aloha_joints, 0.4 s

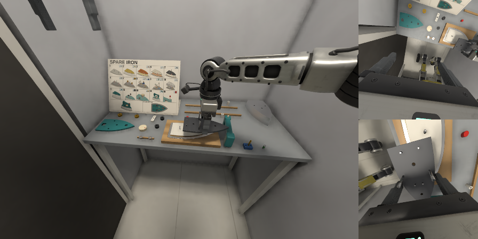R joints 106 16 -109 77 -72 81 -32, 505 -61 104, 0 0 -100, 100 -3 0, 85. L joints 143 28 -126 49 129 -115 14, 472 300 417, 0 0 -100, 0 -100 0, 110. Torso joints 327. Base. Camera 127 8 413, 79 7 -61, 9 -100 0
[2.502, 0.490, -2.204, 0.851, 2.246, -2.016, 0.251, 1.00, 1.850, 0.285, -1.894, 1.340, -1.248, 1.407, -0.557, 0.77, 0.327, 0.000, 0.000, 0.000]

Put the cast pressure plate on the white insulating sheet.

[2.504, 0.491, -2.203, 0.854, 2.246, -2.015, 0.254, 1.00, 1.801, 0.126, -1.886, 1.282, -1.263, 1.372, -0.461, 0.54, 0.327, 0.000, 0.000, 0.000]
